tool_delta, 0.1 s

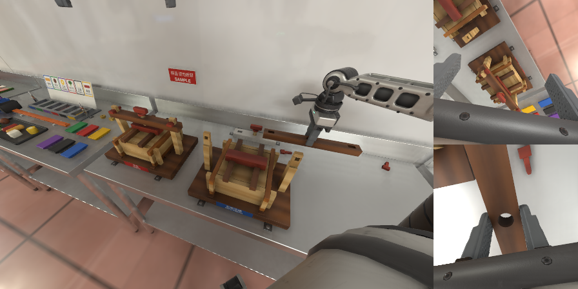R 340 353 425, 0 100 0, 32 0 95, 36. L -119 -14 260, 0 100 0, -91 0 -43, 110. Base. Head -25 42. Camera 490, 0 67 74, 100 0 0

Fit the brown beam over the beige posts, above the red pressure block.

R538469475501501500490 L500500500 B500500500
